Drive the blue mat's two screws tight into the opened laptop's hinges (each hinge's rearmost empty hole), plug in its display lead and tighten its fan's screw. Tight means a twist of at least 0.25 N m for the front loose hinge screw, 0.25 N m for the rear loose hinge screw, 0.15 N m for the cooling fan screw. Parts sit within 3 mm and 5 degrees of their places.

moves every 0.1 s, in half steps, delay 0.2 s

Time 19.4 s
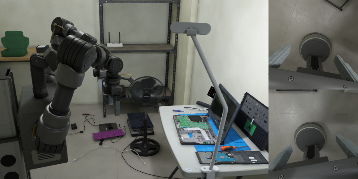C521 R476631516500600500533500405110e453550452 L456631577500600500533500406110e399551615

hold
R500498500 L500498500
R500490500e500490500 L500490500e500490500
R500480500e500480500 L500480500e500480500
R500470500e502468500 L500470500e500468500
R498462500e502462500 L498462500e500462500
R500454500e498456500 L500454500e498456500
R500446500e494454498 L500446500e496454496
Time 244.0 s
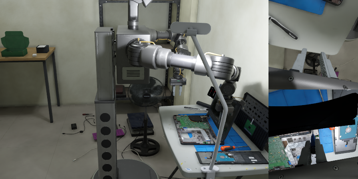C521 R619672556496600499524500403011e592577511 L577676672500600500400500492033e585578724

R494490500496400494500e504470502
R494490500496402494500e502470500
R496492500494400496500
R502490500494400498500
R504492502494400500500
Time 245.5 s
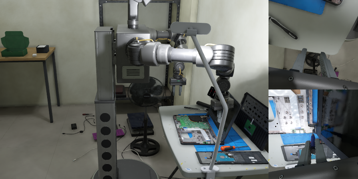C521 R618669556507600494593495536011e593567513 L577676672500600500400500492033e585578724

R504516500496420504500e502494506
R504514500498424504500e502494508
R504514502498452502500e502504504
R502512500500486500500e498520492
R498508500502538498500e497530486
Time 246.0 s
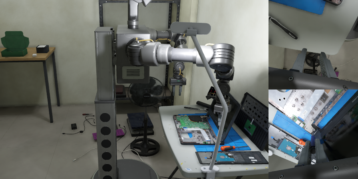C521 R619673556506600496555500584011e593567514 L577676672500600500400500492033e585578724

R494504498502580496500e495530488
R494506498504602496500
R494504498504606496500e500518500
R496504498504606498500
R498504498506606500500e502512504
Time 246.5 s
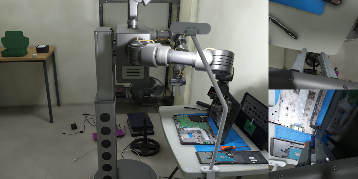C521 R618673556508600494593495536011e593573512 L577676672500600500400500492033e585578724

R498504498506608500500
R498504498506606500500e498514496
R500504498506606502500
R502504498506608506500
R504504498504608506500e498518498
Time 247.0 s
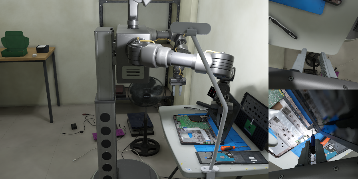C521 R618673556503600495585495448011e592576512 L577676672500600500400500492033e585578724

R502504500502608506500e500510502
R502504500502606506500
R502504500500600506500
R502498500500566504500e496506494
R500492498500520500500
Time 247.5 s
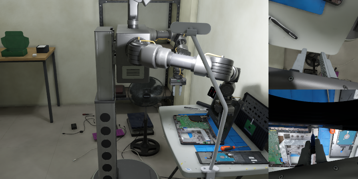C521 R619673556494600499510500400011e592581511 L577676672500600500400500492033e585578724

R498492498500464498500
R498494500498422496500
R496498500498398496500e507476512
R496498500498394494500
R496500500496396494500
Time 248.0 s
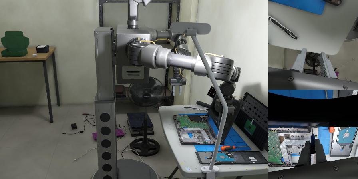C521 R619673556496600497542499409011e592577512 L577676672500600500400500492033e585578724

R494502500496396494500
R498498500496396496500
R502498500494394500500e502480508
R502500500494392502500
R502500500494394500500e502476504
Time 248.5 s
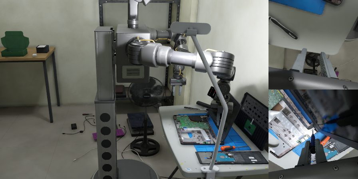C521 R618673556504600494598495479011e593573513 L577676672500600500400500492033e585578724

R500500500496396500500
R502498502496394502500
R504498500496394504500
R506500502496400506500e502484508
R504506500498436504500
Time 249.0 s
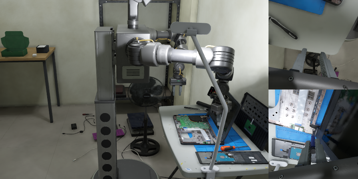C521 R619672556507600496575497566011e593569513 L577676672500600500400500492033e585578724

R502510502500480500500
R496508498500536498500
R496504500502580496500
R494506498504602496500e500518498 Le500500498
R496506498506608496500
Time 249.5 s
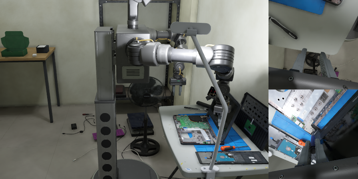C521 R619673556507600495573498568011e593569514 L577676672500600500400500492033e585578724

R496506498506608498500
R498504500506610500500
R498504500506610500500e498518496
R498504500506608500500
R500504498506610502500
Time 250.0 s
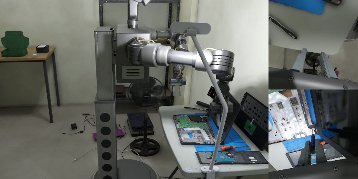C521 R618673556504600494598495483011e593574513 L577676672500600500400500492033e585578724

R502504498504608504500
R504504498504608506500e500520500
R504504500502608506500
R504504500502608504500
R502504500500602504500
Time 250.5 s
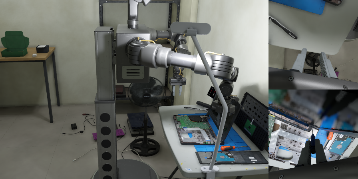C521 R619673556496600497545499411011e592578512 L577676672500600500400500492033e585578724

R502504498500568502500
hold
hold
hold
R500498498e502488502
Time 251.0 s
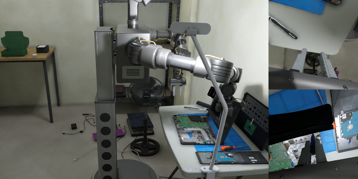C521 R619673557494600500499500400011e591581511 L577676672500600500400500492033e585578724

R500492498500496500500e506474506
R498488500500462498500e506462508
R496486500500426496500
R496488500498404496500
R496490500498402496500
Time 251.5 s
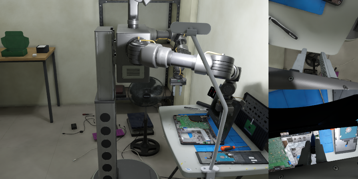C521 R619672556496600499523500403011e592575512 L577676672500600500400500492033e585577724

R494492498496400494500
R492492498496400494500
R494490500496402496500
R498490502494400498500
R504490502494400500500
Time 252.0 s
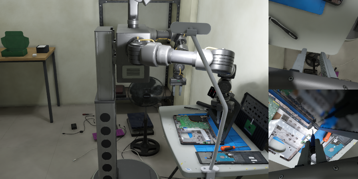C521 R618669556503600495589495455011e593571512 L577676672500600500400500492033e585577724

R510490503494408502500
R508494502496440502500
hold
R500500500500496500500
hold
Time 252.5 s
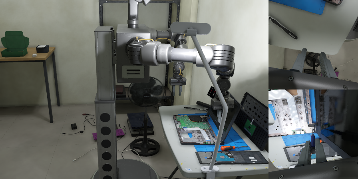C521 R619668557506600493599495515011e593567514 L577676672500600500400500492033e585577724

hold
R496504498498468500500e500492502
R494510498496436500500
R498514498496420502500
R504516500498422504500
R506516500498420504500
